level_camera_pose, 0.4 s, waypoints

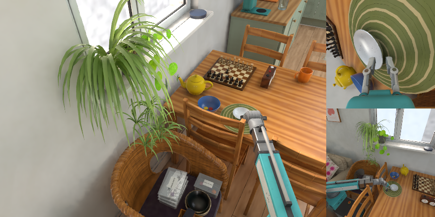R 431 1158 1059, 2 77 64, -2 64 -77, 22. Camera 1194, -5 70 72, 100 7 0
R608789515502577564498564423022

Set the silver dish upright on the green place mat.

R608788514502575566498566425048
